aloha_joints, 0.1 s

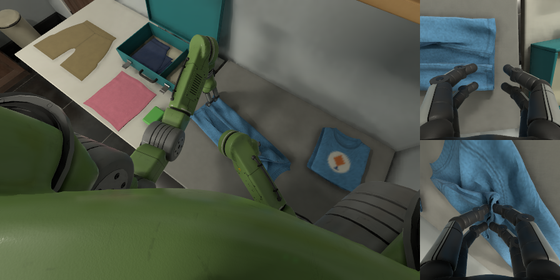R joints -45 -46 54 100 99 139 57, 321 -114 828, 28 -34 -90, -21 89 -40, 0, tips 18 -6 148, 18 9 147, -18 4 148, -18 -11 148. L joints -10 -6 64 49 128 137 12, 524 119 857, 1 0 -100, 60 80 0, 43, tips 18 29 147, 18 -29 147, -18 -29 147, -18 29 146. Torso joints 688. Base. Camera 86 11 1508, 34 7 -94, 20 -98 0
[-0.176, -0.097, 1.125, 0.849, 2.241, 2.386, 0.207, 0.34, 0.018, 0.029, 0.147, 0.018, -0.029, 0.147, -0.018, -0.029, 0.147, -0.018, 0.029, 0.146, -0.784, -0.801, 0.941, 1.739, 1.734, 2.424, 1.002, 0.00, 0.018, -0.006, 0.148, 0.018, 0.009, 0.147, -0.018, 0.004, 0.148, -0.018, -0.011, 0.148, 0.688, 0.000, 0.000, 0.000]

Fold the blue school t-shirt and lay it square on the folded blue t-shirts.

[-0.176, -0.097, 1.126, 0.850, 2.242, 2.386, 0.207, 0.34, 0.018, 0.029, 0.147, 0.018, -0.029, 0.147, -0.018, -0.030, 0.147, -0.018, 0.029, 0.146, -0.895, -0.813, 0.929, 1.724, 1.644, 2.426, 1.058, 0.00, 0.018, 0.023, 0.130, 0.018, -0.029, 0.122, -0.018, -0.034, 0.120, -0.018, 0.028, 0.122, 0.688, 0.000, 0.000, 0.000]
